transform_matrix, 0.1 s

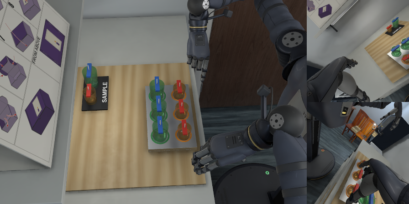R 350 -296 196, 1 -1 -100, 4 100 -1, 72, tips 15 -12 123, 15 105 124, 7 44 74, -10 40 66, -21 39 59. L 395 143 344, 0 0 -100, -100 9 0, 96, tips 15 12 123, 21 -106 124, 4 -106 125, -13 -107 122, -28 -104 102. Camera 595 517 1140, -5 -58 -81, -100 10 0
right matrix: -0.999 0.042 0.007 0.350 0.041 0.999 -0.007 -0.296 -0.007 -0.007 -1.000 0.196; gripper: 0.072; thumb: 0.015 -0.012 0.123; index: 0.015 0.105 0.124; middle: 0.007 0.044 0.074; ring: -0.010 0.040 0.066; little: -0.021 0.039 0.059
left matrix: -0.087 -0.996 -0.004 0.395 -0.996 0.087 -0.002 0.143 0.003 0.003 -1.000 0.344; gripper: 0.096; thumb: 0.015 0.012 0.123; index: 0.021 -0.106 0.124; middle: 0.004 -0.106 0.125; ring: -0.013 -0.107 0.122; little: -0.028 -0.104 0.102

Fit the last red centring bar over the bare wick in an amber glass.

right matrix: -0.999 0.041 0.001 0.311 0.041 0.999 -0.005 -0.295 -0.001 -0.005 -1.000 0.224; gripper: 0.071; middle: 0.007 0.044 0.073
left matrix: -0.086 -0.996 -0.003 0.395 -0.996 0.086 -0.002 0.143 0.003 0.003 -1.000 0.344
